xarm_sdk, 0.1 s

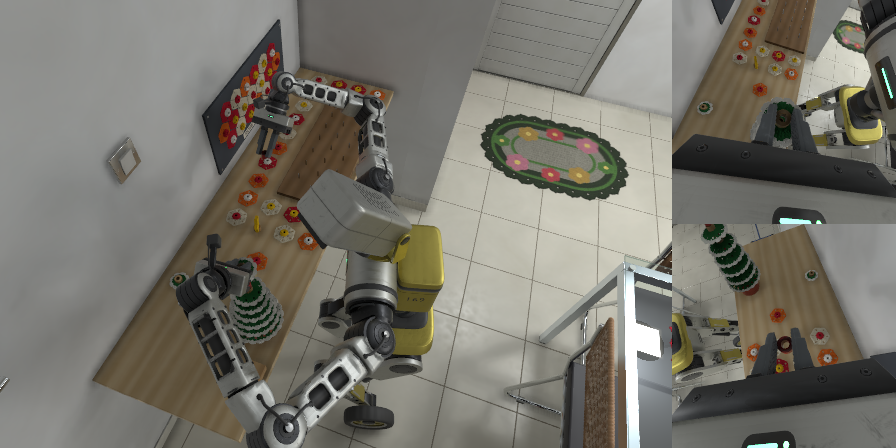R 379 -340 313, 24 66 -71, 94 -34 0, 20. L 359 83 376, -16 -69 -71, -98 22 0, 21. Base. Camera 130 576 1288, 1 -57 -82, -100 -7 3
right.set_servo_cartesian([378.8, -340.0, 313.1, 179.7, -45.0, 70.3])
right.set_gripper_position(157)
left.set_servo_cartesian([358.9, 82.9, 375.8, -179.9, -44.9, -102.9])
left.set_gripper_position(162)
base.move(0.0, 0.0, 0.0)

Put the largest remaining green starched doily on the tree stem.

right.set_servo_cartesian([378.8, -340.0, 313.2, 179.7, -44.9, 70.2])
right.set_gripper_position(149)
left.set_servo_cartesian([359.8, 83.4, 370.8, -179.9, -44.9, -102.9])
left.set_gripper_position(160)
base.move(0.1, 0.0, 0.0)
